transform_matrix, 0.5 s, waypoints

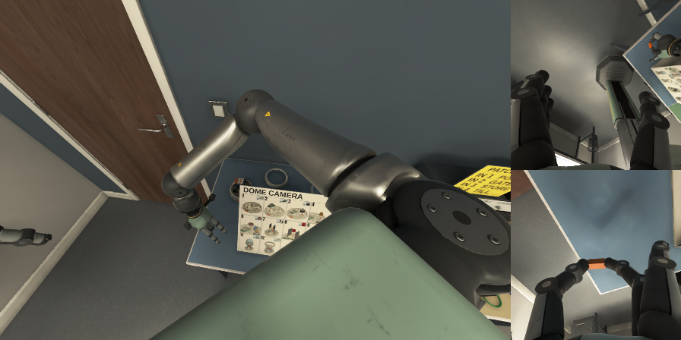R 448 9 62, 0 0 -100, -86 -51 0, 21, tips 0 -19 145, 23 86 142, 0 20 146, -23 83 143. L 381 302 466, 0 0 -100, 0 -100 0, 126, tips 0 76 145, 23 -74 147, 0 -74 147, -23 -74 147. Base. Camera 120 -37 758, 53 -33 -78, -52 -86 0
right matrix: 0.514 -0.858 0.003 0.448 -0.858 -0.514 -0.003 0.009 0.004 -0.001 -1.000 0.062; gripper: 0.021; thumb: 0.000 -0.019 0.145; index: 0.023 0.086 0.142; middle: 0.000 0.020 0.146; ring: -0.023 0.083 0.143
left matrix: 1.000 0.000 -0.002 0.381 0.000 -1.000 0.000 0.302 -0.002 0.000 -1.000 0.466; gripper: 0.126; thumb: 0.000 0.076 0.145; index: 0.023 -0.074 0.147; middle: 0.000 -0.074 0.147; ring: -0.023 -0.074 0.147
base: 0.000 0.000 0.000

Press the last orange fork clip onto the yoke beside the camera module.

right matrix: 0.194 -0.981 0.004 0.472 -0.981 -0.194 -0.008 -0.025 0.008 -0.002 -1.000 0.175; gripper: 0.006; thumb: 0.000 -0.007 0.140; index: 0.023 0.089 0.140; middle: 0.000 0.001 0.139; ring: -0.023 0.080 0.145
left matrix: 1.000 -0.001 -0.002 0.381 -0.001 -1.000 0.002 0.301 -0.002 -0.002 -1.000 0.466
